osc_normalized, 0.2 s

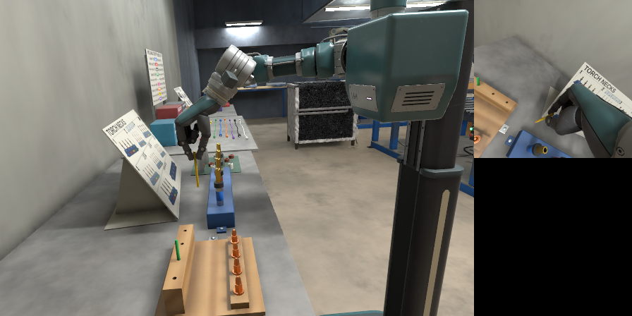R 519 48 998, 3 1 -100, 100 1 3, 0, tips 15 37 124, 16 54 126, 6 44 70, -10 41 62, -21 40 56. Base. Camera 444 707 1180, -4 -96 -29, -100 5 -5

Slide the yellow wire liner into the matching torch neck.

[-0.065, -0.279, 0.103, 0.006, -0.012, 0.000, 1.00, 0.000, 0.000, 0.000, 0.000, 0.000, 0.000, 0.000, 0.000, 0.000, 0.000, 0.000, 0.000, 0.000, 0.000, 0.000, 0.000, 0.000, 0.000]
